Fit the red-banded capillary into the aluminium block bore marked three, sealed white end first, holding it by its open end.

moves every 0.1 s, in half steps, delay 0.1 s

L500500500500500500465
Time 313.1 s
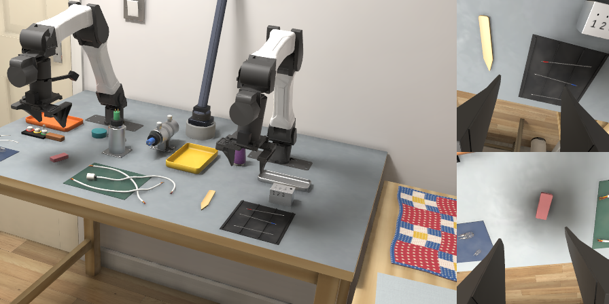C524 R386649611501600502594500465075 L524649558500600501594501465075

L501502498501508498500
L503504497504520495500
L507508490507540490500
L507514483510562486500
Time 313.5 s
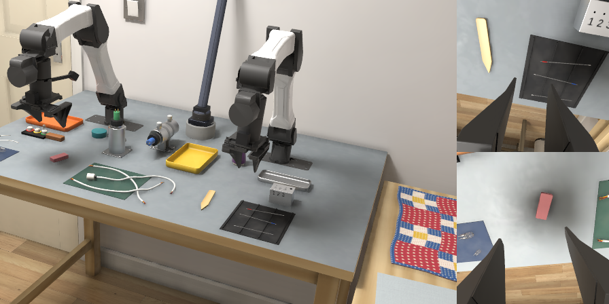C524 R386649611501600502594500465075 L525649558501600502591499459040

L507522481513580483500
L509528482516588480500
L509534482517592478500
L509540482515594477500
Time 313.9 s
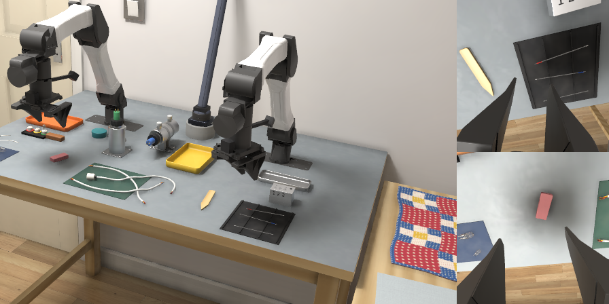C524 R386649611501600502594500465075 L527653555514599507563496422040

L507544483515594477500
L506548487517592478500
L503548488516586480500
L504548493516578480500
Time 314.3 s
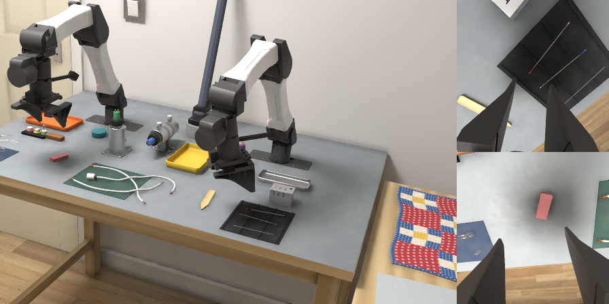C524 R386649611501600502594500465075 L528659552529596502512499401040

L504540495511564482500
L503528497508546488500
L501514498504526493500
L501504498501512498500
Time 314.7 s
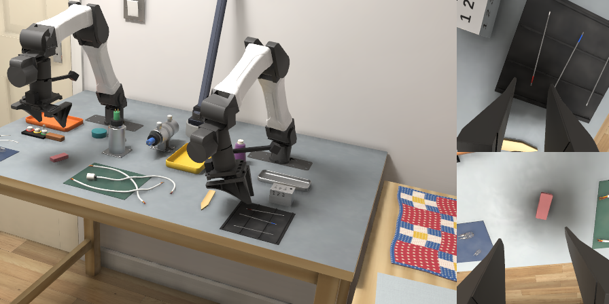C524 R386649611501600502594500465075 L528666552538593498477507403040

hold
hold
L498500501501502498474
L502512501
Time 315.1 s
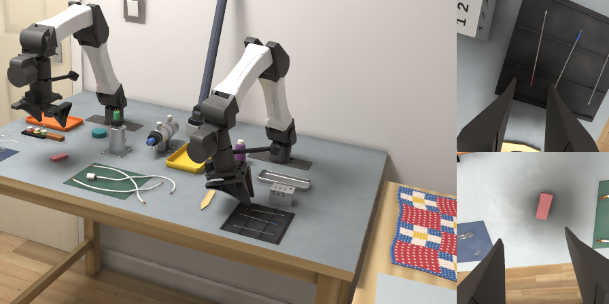C524 R386649611501600502594500465075 L528667551538593497475507404040

L504524499
L502534499501504498500
L501534498
L502530499
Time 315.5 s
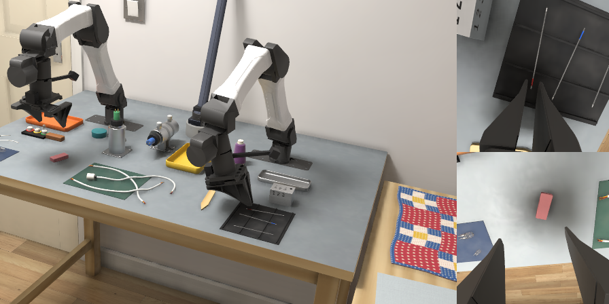C524 R386649611501600502594500465075 L529670551538592496474507404014

L500522500499502498500
L504514499
hold
hold
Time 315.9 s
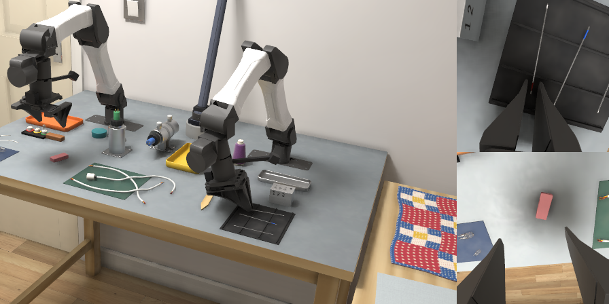C524 R386649611501600502594500465075 L529673551538592495473506404014

L499506502
L500506500501502498497
L502504501
L502504501502500499497
hold
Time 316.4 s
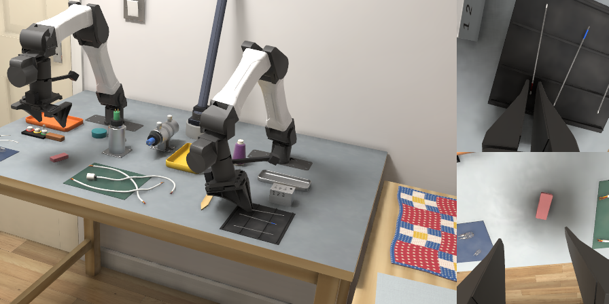C524 R386649611501600502594500465075 L529673551538592495473506404011

L498504501501502498497
hold
hold
hold
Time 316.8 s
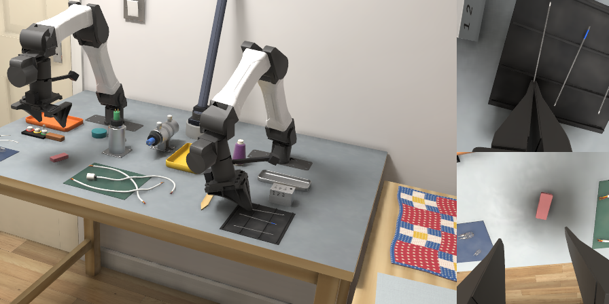C524 R386649611501600502594500465075 L529673551539592495473507404001

R505500495498500499500 L501492498498496506500
R514498487496500499500 L500478494495490511500
R526494474493498496500 L496460491488484521500
R542490460489494495500 L497442487481478532500
R564484443484492491500 L501426490476470541500
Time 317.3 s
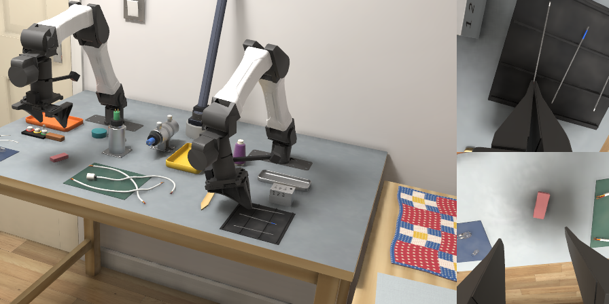C524 R388649609502600501594498465075 L529671551534594495477504403000

R583482432482490489500 L505420497474464549500
R600482426481490486500 L510420507473460553500
R608482424480488484500 L514424516474458557500
R617482431480488482500 L517430521471456558500
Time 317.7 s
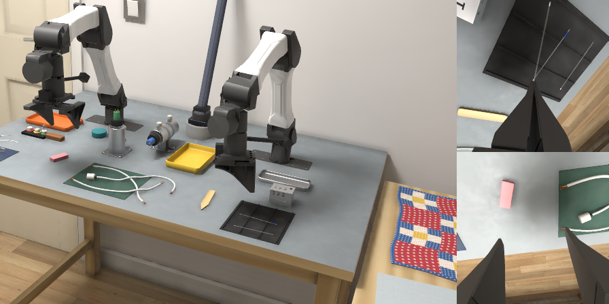C524 R400646599508599491595489471075 L529659549510598484498484401000

R621480438481486480500 L522438525471456558500
R627480446483486481500 L527444530471456558500
R632482452483486479500 L532452536471456558500
R638484460486484477500 L535460539471456558500
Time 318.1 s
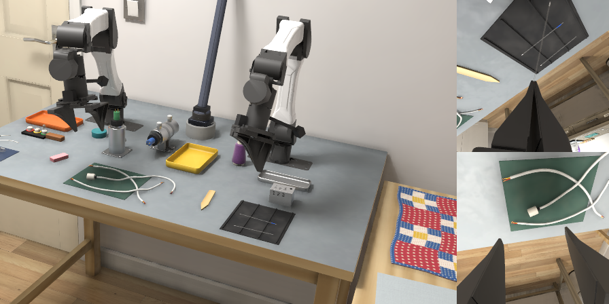C524 R420643588520596481595476480075 L532648553484593466531472409000

R640484468488484478500 L536470541471458558500
R641484477488482476500 L538480542471458558500
R642484484488482476500 L541488540471458558500
R643486492491482475500 L541496539473458559500
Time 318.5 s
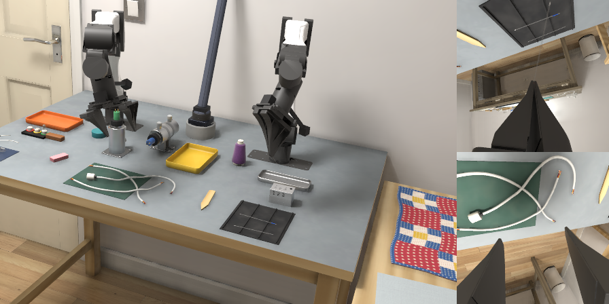C524 R444640583535591476592462491075 L539642559466575443563472427000

R644488499492480475500 L540502534474458557500
R643490509494480476500 L537510531477462554500
R639490516494478476500 L532514526478468548500
R628490523496480476500 L525516522481474538500
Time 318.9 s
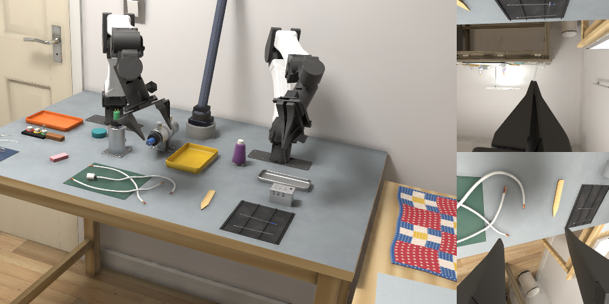C524 R468638583550583476586449504075 L546641564463551422586487451000

R617492527496480476500 L520514516485480531500
R598496527499484481500 L513512512489486524500
R580504526502486486500 L508508508493492517500
R556506522503490490500 L502506507497496510500
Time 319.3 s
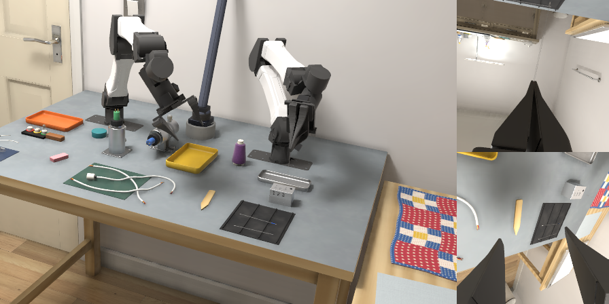C524 R488635587564575480577438515075 L550643566467535412594499465000

R539508517502492494500
R522508510
R511508505502498499500
hold
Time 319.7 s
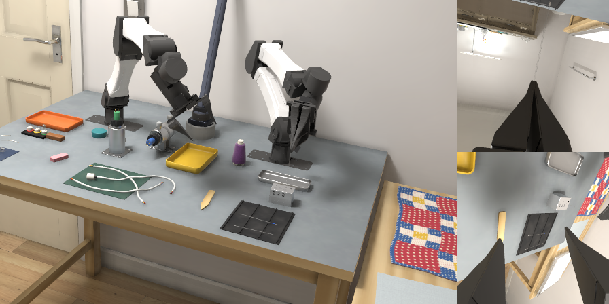C524 R495635590568572484574435518075 L551644567468533411594502467000

hold
L499514504502502499500
L498524506507502498500
L496524505507502496500
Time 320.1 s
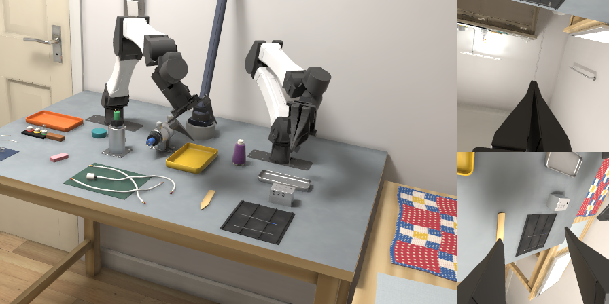C524 R496635590568572484573435518075 L551644567468534412594503466000

L498516501505500495500
hold
L500510500505500497500
hold
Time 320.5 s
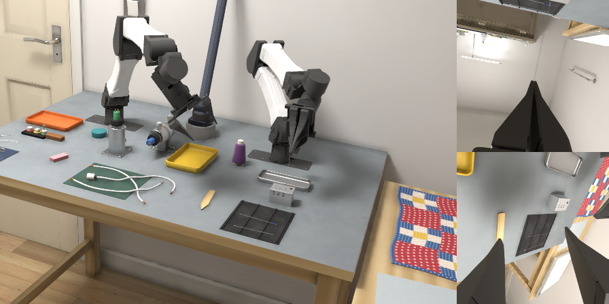C524 R496635590568572484573435518075 L550647567468537413594501466000

L500506500
hold
hold
L500502500
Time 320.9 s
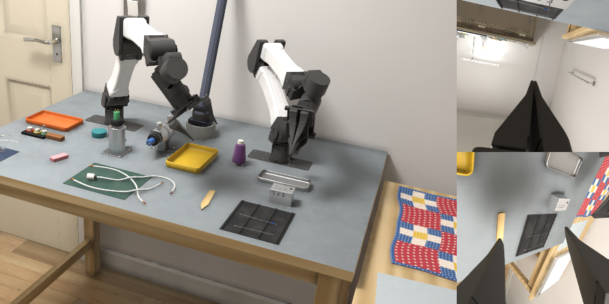C524 R496635590568572484573435518075 L550647568468538413594501466000

L500506500500500500500
L499512502
L499514502
L501514502
L499510502
hold
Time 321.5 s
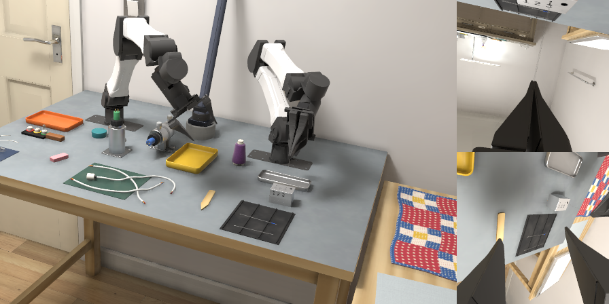C524 R496635590568572484573435518075 L550649568468538413594501466000

hold
hold
R504506501 L499512502
L499516502
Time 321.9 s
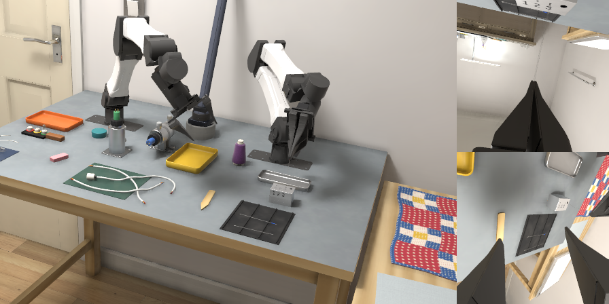C524 R496635590568572484573435518075 L550649568468538413594501466001

L499518502502500501500
L499520502
L502522501
L499524502
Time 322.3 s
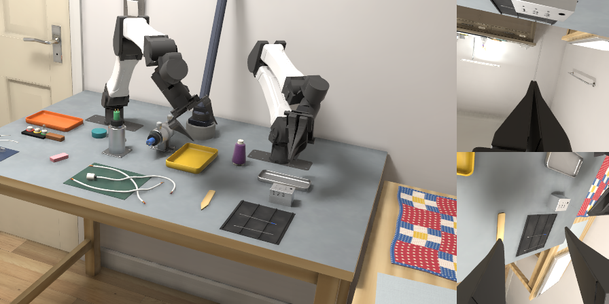C524 R496636590568572484573435518075 L550652568468538413594502466000

L499524502
L499522502502500501500
L499518502
L502514501
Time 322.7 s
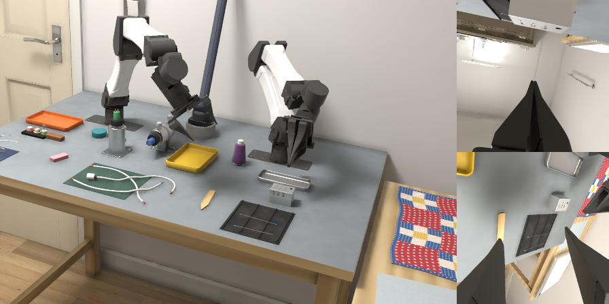C524 R496636590568572484573435518075 L550655568468538413594502466001

L499512502
hold
hold
hold
L499508502502500501521
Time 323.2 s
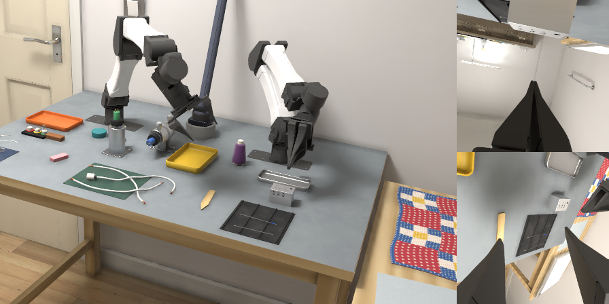C524 R496636590568572484573435518075 L550656568468538413594502466001

hold
hold
L502504501
L503494503502500501508
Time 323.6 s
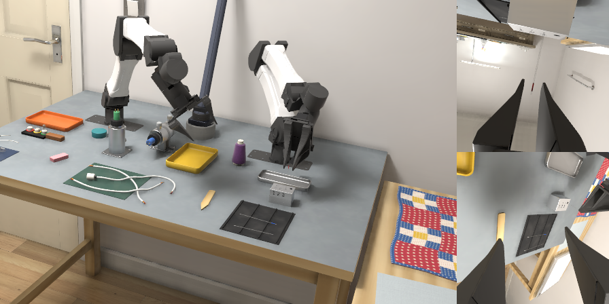C524 R496636590568572484573435518075 L550656568468539414594502466021

L504472507498500499500
L508448515
L511424522
L510418524
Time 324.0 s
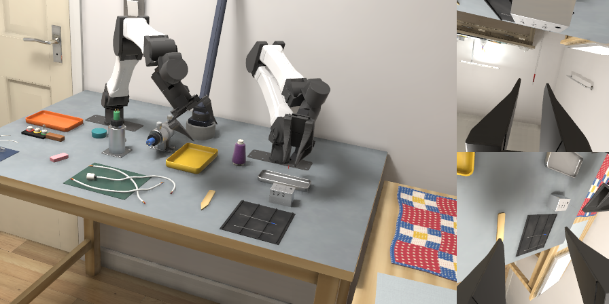C524 R496636590568572484573435518075 L551652570468539414594502466029

L508428523498502501500
L505450518
L503470511
hold
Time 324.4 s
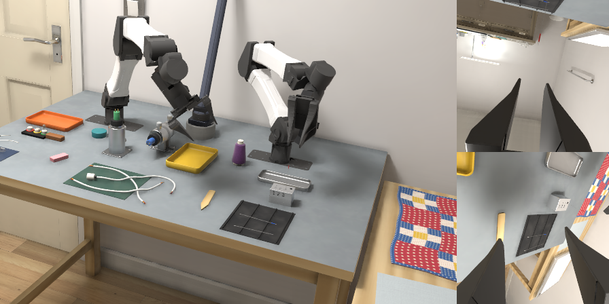C524 R496636590568572484573435518075 L553641573468538413594503466029

hold
hold
hold
hold
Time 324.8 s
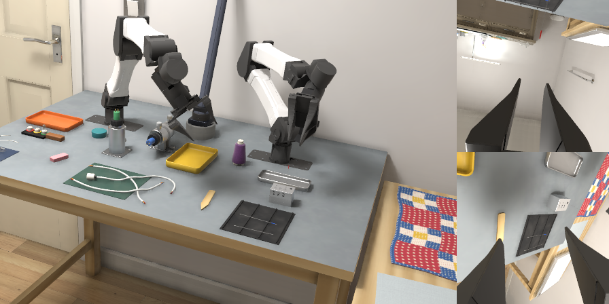C524 R496636590568572484573435518075 L553641573468538413594503466029

hold
hold
hold
hold
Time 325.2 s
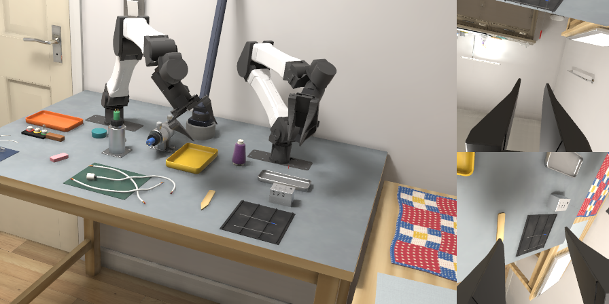C524 R496636590568572484573435518075 L553641573468538413594503466029

done
